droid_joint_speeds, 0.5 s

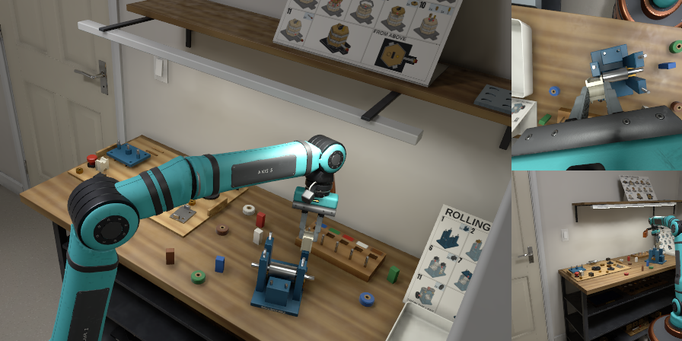R joints 21 8 85 -11 98 -48, 645 -264 205, -23 -12 -97, -46 89 0, 26. Base. Camera -253 -735 1014, 68 50 -53, 64 -77 9

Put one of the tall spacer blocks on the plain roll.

[0.00, 0.00, 0.01, 0.00, 0.00, 0.01, 0.85, 0.000, 0.000, 0.000]
